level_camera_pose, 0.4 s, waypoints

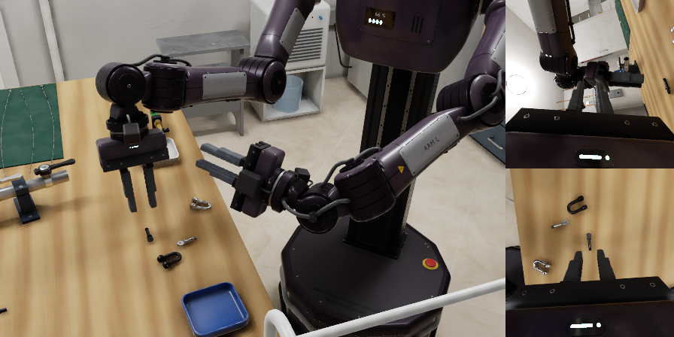R -186 605 748, 12 95 -29, -93 0 -38, 24. L -70 513 754, -88 -14 46, -29 91 -29, 18. Camera 665, 1 58 82, 100 -1 0
R454651437512595471407500462024 L483628439412486546471591471018

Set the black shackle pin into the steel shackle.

R455663434512595471407500462024
